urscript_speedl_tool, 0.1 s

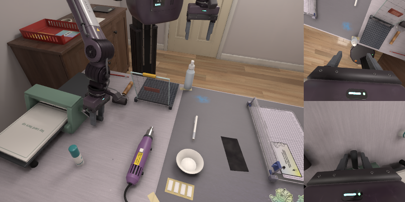R -211 544 482, -15 97 -18, -34 -22 -92, 40. L 197 293 727, 0 100 0, -100 0 3, 77. Camera 564, 1 67 74, 100 -2 0

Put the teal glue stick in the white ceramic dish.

speedl(in_tool([0.000, -0.008, -0.066, 0.00, 0.00, 0.00]), a=5) # right
rq_move(153) # right
speedl(in_tool([-0.005, -0.001, -0.002, 0.00, 0.00, 0.00]), a=5) # left
rq_move(76) # left
